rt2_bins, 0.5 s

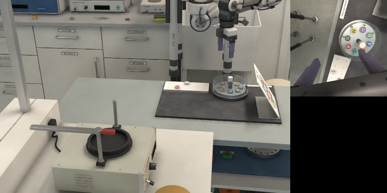R 535 133 186, 0 1 -100, 88 48 0, 90. Camera 2354 97 909, -87 -17 -47, -17 98 -4

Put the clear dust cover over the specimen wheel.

0 121 126 131 128 128 128 45
